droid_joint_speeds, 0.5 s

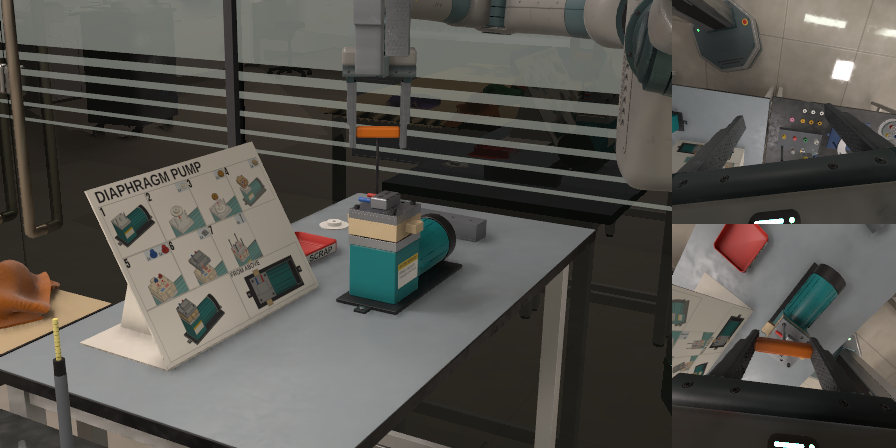R joints 85 54 -80 117 -90 97 139, 533 -288 282, 0 0 -100, -97 -23 0, 79. L joints 8 121 13 117 127 -94 30, 377 460 533, 0 0 -100, 0 100 0, 128. Torso joints 806. Base. Camera 205 1347 640, 23 -93 -30, -97 -24 0

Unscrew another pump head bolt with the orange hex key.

[-0.01, 0.00, 0.00, 0.00, -0.01, -0.01, -0.79, 0.46, 0.00, -0.01, -0.01, 0.01, -0.01, 0.01, 0.01, 0.00, 0.006, 0.000, 0.000, 0.000]
